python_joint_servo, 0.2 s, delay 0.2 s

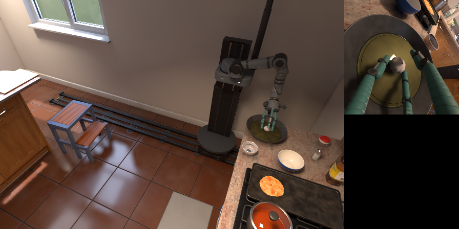R joints -30 -61 61 116 -108 65 -111, 432 405 37, 82 5 -57, 57 3 82, 66. Torso joints 861. Base. Camera 1732 255 1131, -68 -32 -66, -43 91 0
arm.servo_j([-0.521, -1.073, 1.067, 2.032, -1.883, 1.131, -1.932])
arm.gripper.move(0.066)
torso.move(0.861)
base.move(0.000, 0.000, 0.000)

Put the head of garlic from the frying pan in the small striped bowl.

arm.gripper.move(0.038)
